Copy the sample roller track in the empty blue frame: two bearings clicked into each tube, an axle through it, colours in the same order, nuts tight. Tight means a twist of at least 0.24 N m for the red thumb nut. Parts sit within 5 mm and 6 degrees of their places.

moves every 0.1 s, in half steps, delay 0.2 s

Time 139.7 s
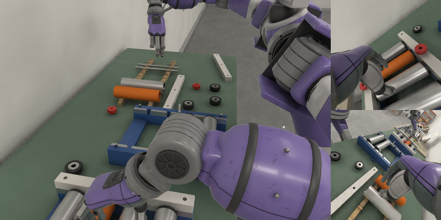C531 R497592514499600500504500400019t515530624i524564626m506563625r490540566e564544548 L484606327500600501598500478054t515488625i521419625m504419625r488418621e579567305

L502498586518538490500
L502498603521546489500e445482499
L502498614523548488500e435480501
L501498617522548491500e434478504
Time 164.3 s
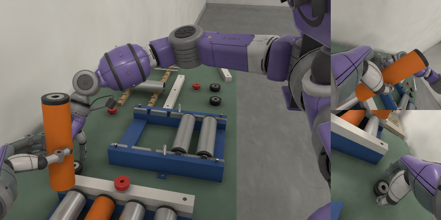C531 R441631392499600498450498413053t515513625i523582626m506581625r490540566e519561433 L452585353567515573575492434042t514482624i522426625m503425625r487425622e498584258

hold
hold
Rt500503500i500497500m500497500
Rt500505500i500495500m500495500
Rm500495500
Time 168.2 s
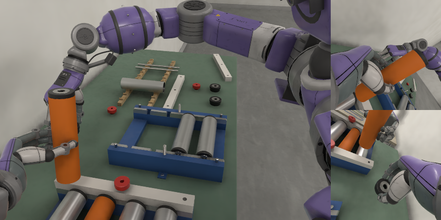C531 R443602398499600498450498413040t515520624i524574625m506575625r490542556e523546441 L454585359567515573575492434042t515482624i522426625m504425625r487425621e500584264

B499480500
B499478500
B499477500
B499475500
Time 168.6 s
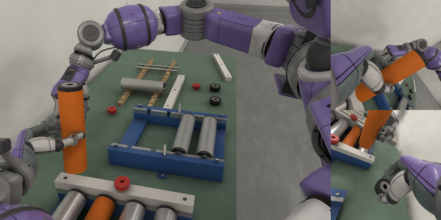C531 R445602405499600498450498413040t515520624i524574625m506575625r490542556e525546449 L456585366567515573575492434042t515482624i522426625m504425625r487425621e502584271

B499474500
B499473500
B498471500
B498469500
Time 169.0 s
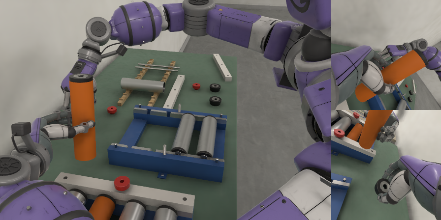C531 R447602416499600498450498413040t515520624i524574625m506575625r490542556e527546460 L458585377567515573575492434042t515482624i522426625m504425625r487425621e504584282

B498467500
Rm501488497r500501500 B499467500
L500500500 B499466500
Lt502477495i499513497r501504499 B498465500
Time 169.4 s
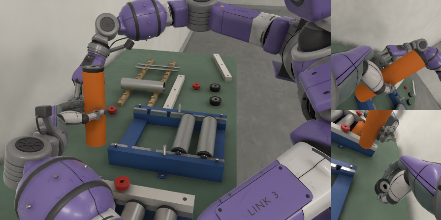C531 R451602431499600498450498413040t515520624i524574625m506575625r490542556e532546476 L462585392567515573575492434042t515482624i522426625m504425625r487425621e508584298

B498463501
B498463501
B498462500
B498462500
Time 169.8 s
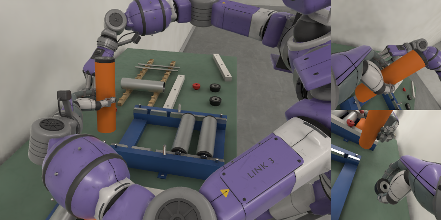C531 R455602444499600498450498413040t515519624i524574625m507575625r490543556e534546487 L466585405567515573575492434042t516482624i521426625m504425625r488426621e512584310

B498461500
B498460500
B498460500
B498460500
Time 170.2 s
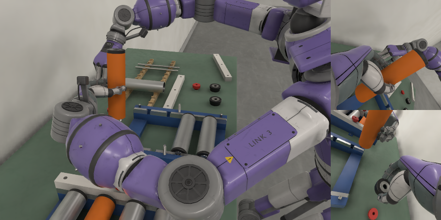C531 R459602460499600498450498413040t515519624i524574625m507575625r490543556e539546504 L470585421566515573575492434042t516482624i521426625m504425625r488426621e516584326

B498459500
B498459500
B498460500
Lt500477495r500503500 B498460500
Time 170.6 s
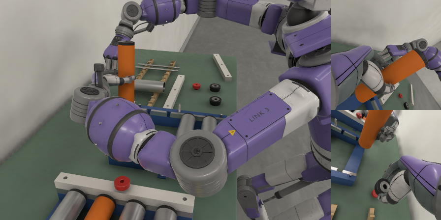C531 R463602477499600498450498413040t515519624i524574625m507575625r490543556e543546521 L474585438566515573575492434042t516482624i521426625m504425625r488426621e520584343

B498460500
B498460500
B498461500
Rt502520496 B499461500
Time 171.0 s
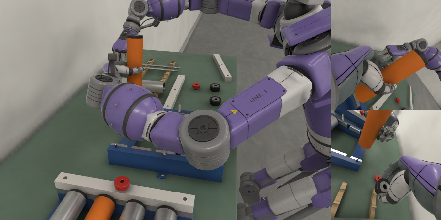C531 R468602497499600498450498413040t515519624i524574625m507575625r490543556e548546542 L479585458566515573575492434042t515482624i521426625m504425625r488425621e526584364

B499461500
B498463500
B498463500
B498464500
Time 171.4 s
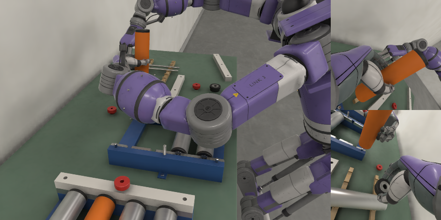C531 R472602511499600498450498413040t516519624i524574625m507575625r490543556e551546555 L483585472566515573575492434042t515482624i521426625m504425625r488425621e529584377

B498465501
B498466500
B499467500
B499468500
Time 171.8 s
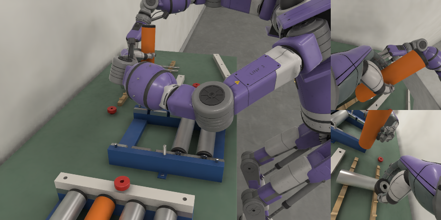C531 R476602528499600498450498413040t516519624i524574625m507574625r490543556e556546574 L487585489566515573575492434042t515482624i521426625m504425625r488425621e534584396

B498470500
B498471500
B499473500
B499475500
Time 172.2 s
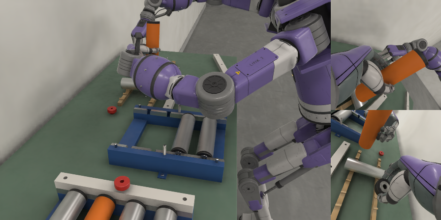C531 R479602540499600498450498413040t516519624i524574625m507574625r490543556e559546584 L490585501566515573575492434042t515482624i521426625m504425625r488425621e536584406

B499476500
B499477500
B499479500
B499480500
